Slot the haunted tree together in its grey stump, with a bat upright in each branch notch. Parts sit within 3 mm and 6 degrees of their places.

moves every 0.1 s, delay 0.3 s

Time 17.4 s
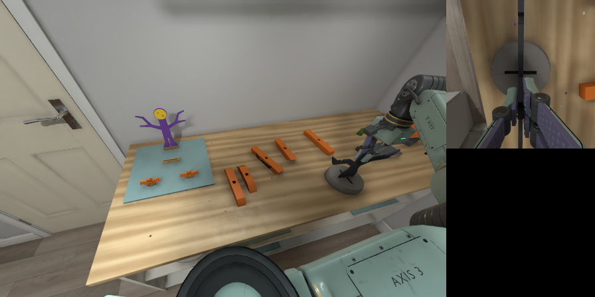C543 R630598344500600500486500599005e589557266 E512543

R500506500
R500505500
R500505500
R499505500
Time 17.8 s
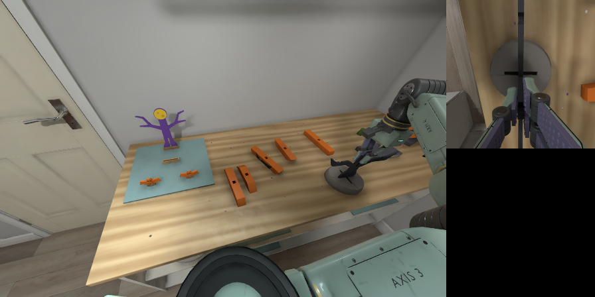C543 R630600344501600500486500599005e590558266 E512543

R500505500
R500503500
hold
hold
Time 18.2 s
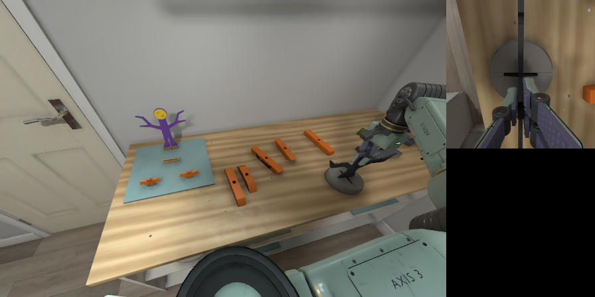C543 R630603344501600500486500599005e590559265 E512543

R499501500500500500514
R500501500500500500509
hold
hold
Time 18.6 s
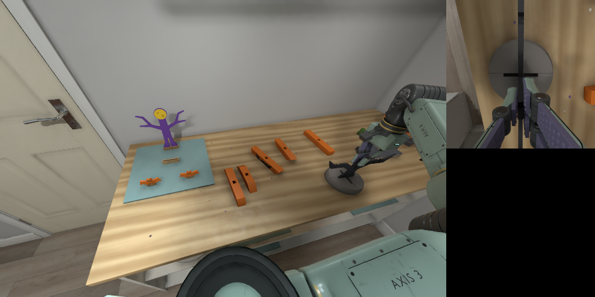C543 R630603344500600500486500599005e590560265 E512543

hold
hold
hold
hold
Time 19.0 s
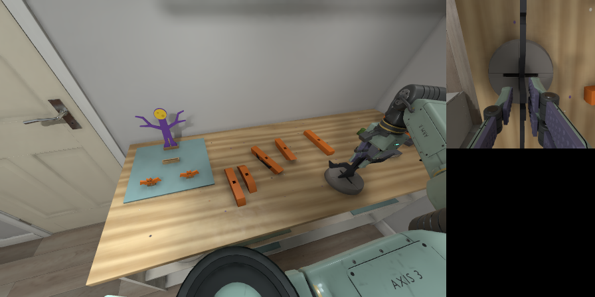C543 R630604344500600500486500599020e590560265 E512543

R500487500
R498474500500500500515
R492469501500500501500
R483471502500500502500
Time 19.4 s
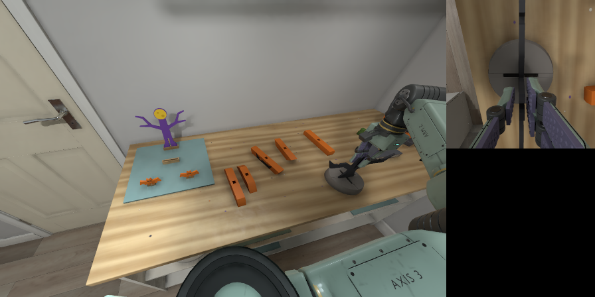C543 R630604344500600500486500599015e590560265 E512543

R469473505500499503500
R456475508499499503500
R449478511499499503500
R447482512499500504500
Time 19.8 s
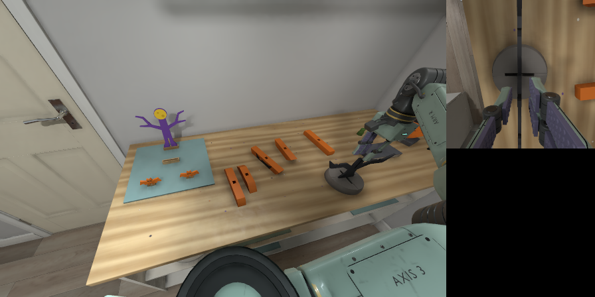C543 R627592344499600500486500599025e588554266 E512543

R447484512500500504500
R447485513500499504500
R445486514499499504500
R445487515499499504500
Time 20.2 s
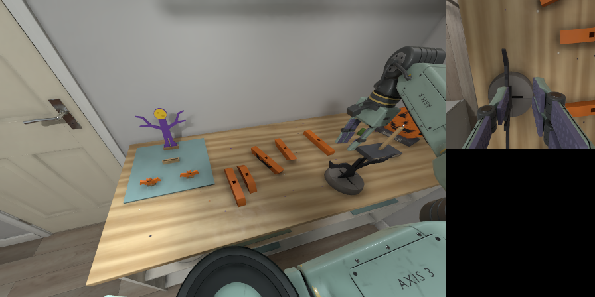C543 R607583349495600499485500599030e587550266 E512543

R447488515499499504500
R445489515500499504500
R446490515500500504500
R445491516499500504500
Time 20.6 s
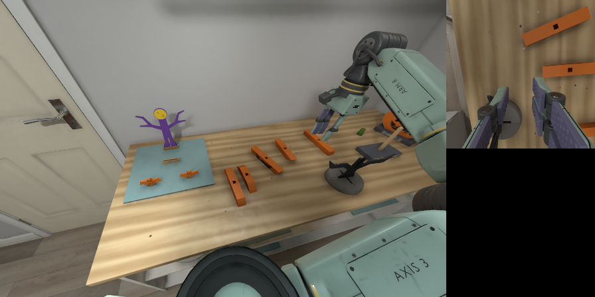C543 R584577354490600499484500599030e585547270 E512543

R445491517499499504500
R445492516500499504500
R446492516500499504500
R446493516499499504500
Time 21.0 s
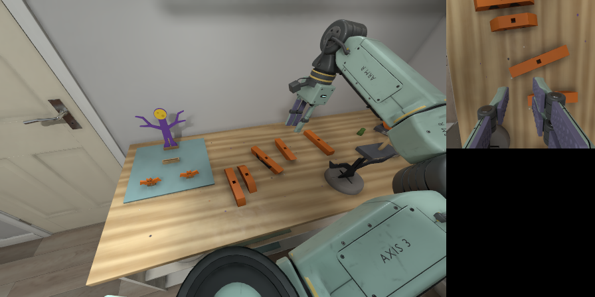C543 R561572361485599498484500599030e581544279 E512543

R447494516499500504500e481493525
R447495516500500504500
R446495516500499504500
R445495516500499504500
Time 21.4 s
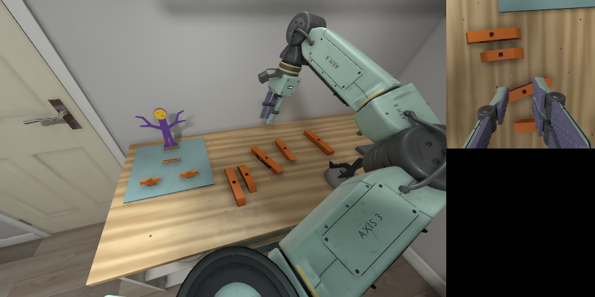C543 R538569368481598496482500598030e574542290 E512543

R445496516500499503500
R445496516500499503500
R444497516500499504500
R446498516500500504500
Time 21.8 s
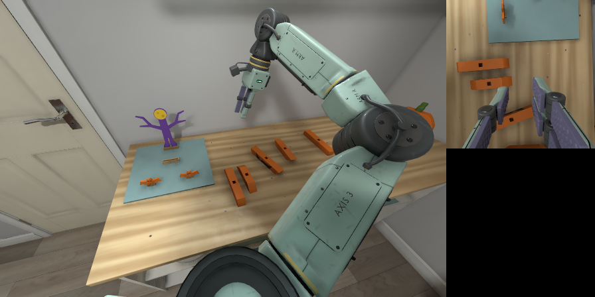C543 R515567375475597495481500598030e565541301 E512543

R445498515500500504500
R444499515500499504500
R445500515500499504500
R446500514500499503500
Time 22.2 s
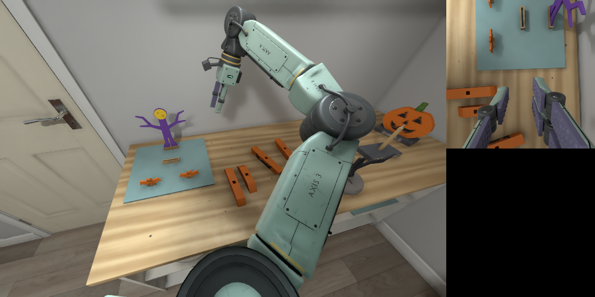C543 R492565381471596494480500598030e552540312 E512543

R445500514500499503500
R445501513500500504500
R446502512500500504500
R447503511500499504500
